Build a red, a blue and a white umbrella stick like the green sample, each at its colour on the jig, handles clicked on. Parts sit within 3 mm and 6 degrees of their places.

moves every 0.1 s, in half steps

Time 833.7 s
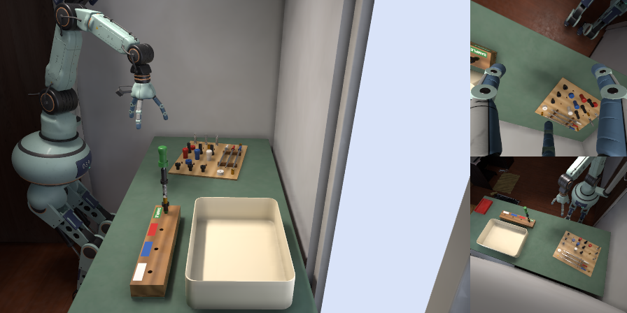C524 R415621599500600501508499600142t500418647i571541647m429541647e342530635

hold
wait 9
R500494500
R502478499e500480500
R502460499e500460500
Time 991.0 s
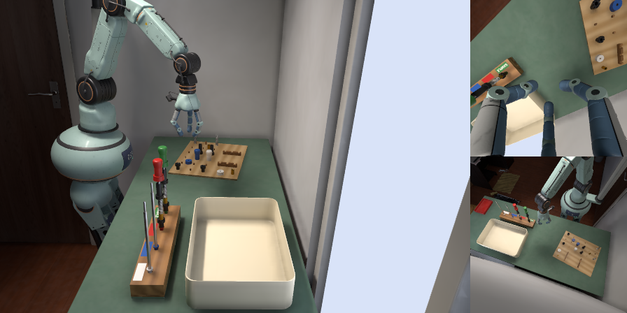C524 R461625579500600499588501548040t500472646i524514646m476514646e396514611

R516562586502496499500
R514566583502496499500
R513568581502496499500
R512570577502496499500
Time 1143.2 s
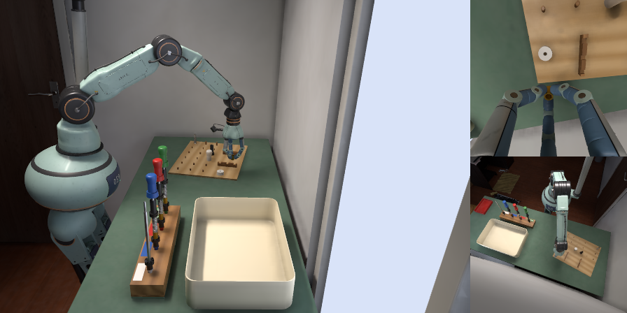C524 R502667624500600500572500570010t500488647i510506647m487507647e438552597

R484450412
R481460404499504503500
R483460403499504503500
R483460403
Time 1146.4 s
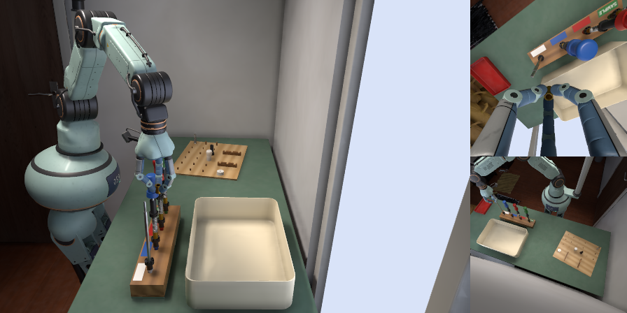C524 R454617455500600500585500553010t500489647i511506646m487507647e404530521

R473500466
R487500484
R496500495
hold
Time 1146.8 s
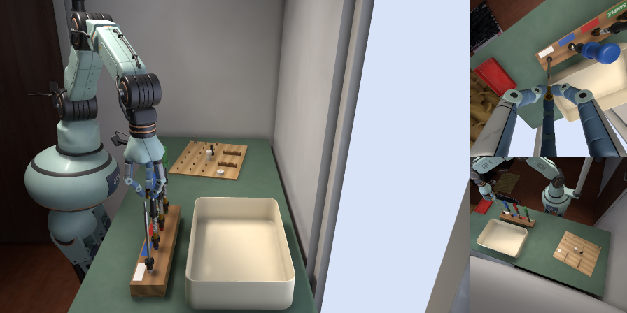C524 R451617450500600500585500553010t500489647i510506646m487507646e402531519

hold
R495506504498500501500
R490510506496500501500
R487512510496500501500
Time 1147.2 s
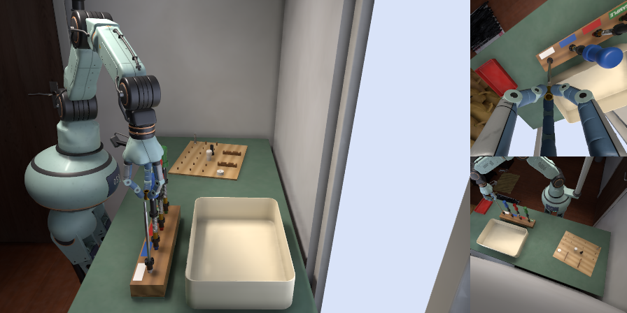C524 R449618451499600498585502553010t500489647i510506646m487507646e402530520

R489512509496500501500
R493514505i495497498
R498520501
R500528500
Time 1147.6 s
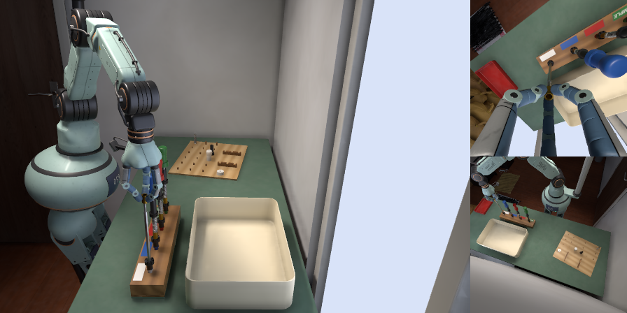C524 R448621452499600497585503553010t500489647i511506647m487507646e402529521

R500532500
R500534500
R500538500499500498500
R499538498502500495500
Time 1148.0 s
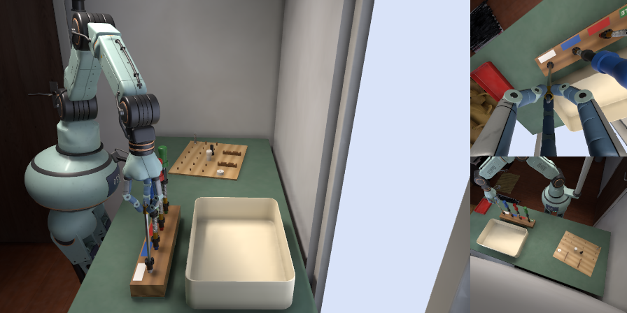C524 R448629452499600497585503553010t500489647i511506647m487507646e403531519

R497536499505500491500
R496532500510500483500
R495530498514500475500
R492528497517500472500
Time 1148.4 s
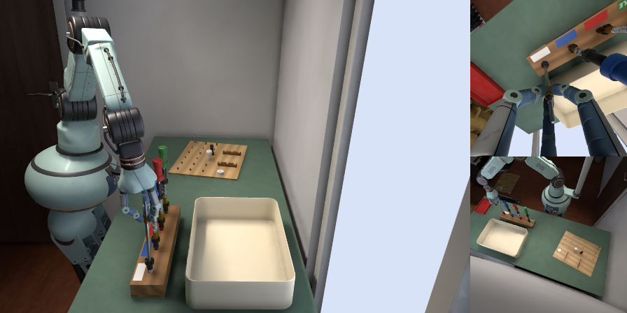C524 R447637452514599506584486553010t500489646i511506647m487507646e401533515

R492530497520500468500
R494530496520500468500
R494532496518500469500
R497538497516500474500
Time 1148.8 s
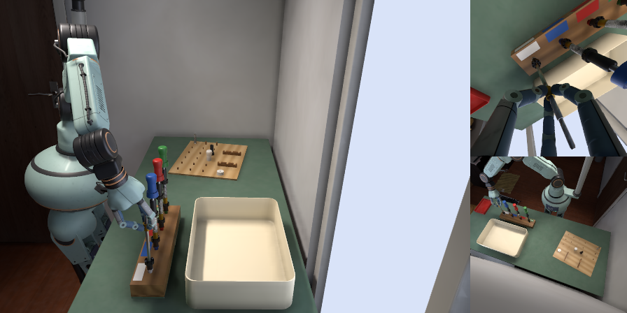C524 R447644451536591519578460549010t500490646i511507647m487508647e396538507

R497546497511500480500i493497497
R499556498506500489500
R500562500
R500566500
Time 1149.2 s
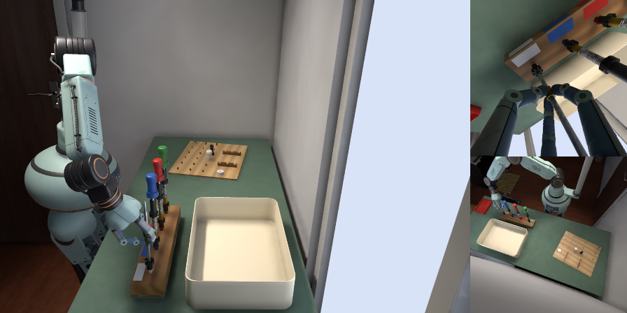C524 R447654451542588523575453547010t500490645i511507647m487508647e396545500

R501564502
R500554500
R500540500
R501524502
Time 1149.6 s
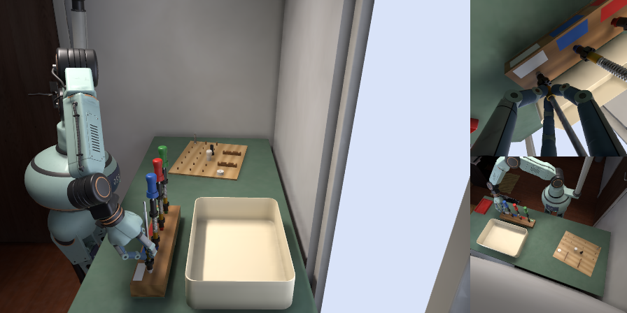C524 R447667451542588523575453547010t500490645i511507647m486508647e397552496

hold
Rt499502499i493496496
hold
Ri494497497m507496496
Rt500501500i498499499m503499499
Rt500499500i501501500m499501500
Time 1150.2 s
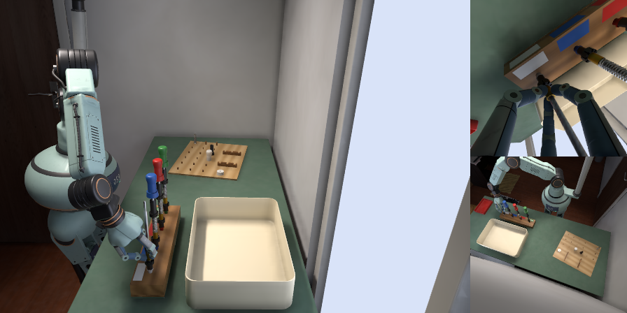C524 R447667451542588523575453547010t500490646i511507647m486508647e398552496

Rt500497500i503502500m497502500
Rt500495500i505503500m496502500
Rt500490500i508504499m493503499
Rt500492501i506503500m497501500
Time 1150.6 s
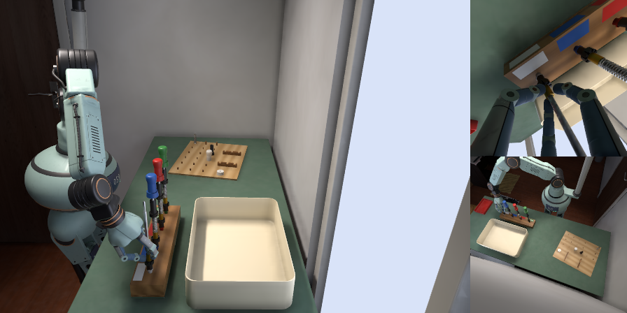C524 R447667451542588523575453547021t500484646i515510647m482511647e398552496

Rm499500500
R499498498i501500500
R491484495
R484468492
